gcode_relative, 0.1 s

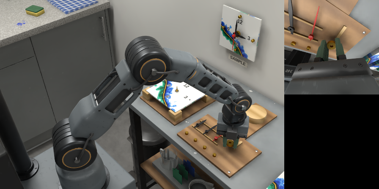R 515 -199 895, 1 0 -100, 57 -82 1, 22. Camera -171 -634 1747, 47 62 -63, 76 -64 -6

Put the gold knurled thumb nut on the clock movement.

G91 G1 X4.1 Y22.3 Z5.7 A-0.2 B0.2 C11.1 S0.0
